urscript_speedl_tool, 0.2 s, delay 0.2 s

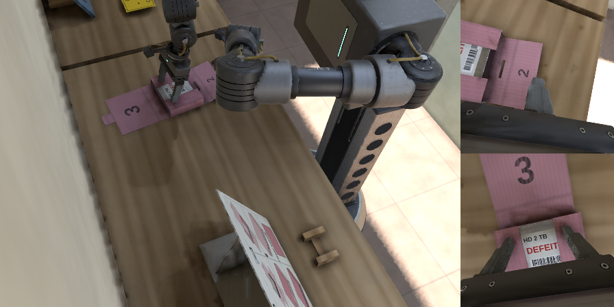R -151 1018 940, -26 96 -14, -48 0 88, 85. L 19 992 1002, -27 83 49, 88 0 48, 0. Base. Camera 1062, 4 82 57, 100 -4 0

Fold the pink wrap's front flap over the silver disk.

speedl(in_tool([0.000, 0.000, 0.000, 0.00, 0.00, 0.00]), a=5) # right
rq_move(57) # right
speedl(in_tool([-0.093, 0.008, 0.024, 0.00, 0.28, 0.00]), a=5) # left
rq_move(255) # left
set_base([0.000, 0.000, 0.00])
